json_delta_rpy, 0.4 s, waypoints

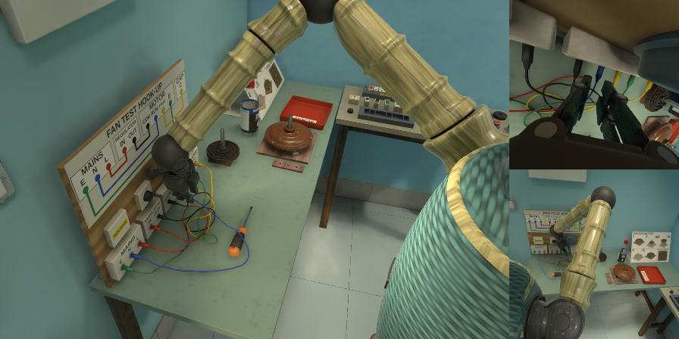R 772 -106 79, 16 -35 -93, 19 -91 37, 20. Camera 234 492 835, 36 -67 -65, -87 -49 2

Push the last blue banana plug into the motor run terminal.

{"arm": {"position": {"x": -52.2, "y": -17.7, "z": 49.0}, "rotation": {"roll": 5.7, "pitch": -2.4, "yaw": 0.6}}}
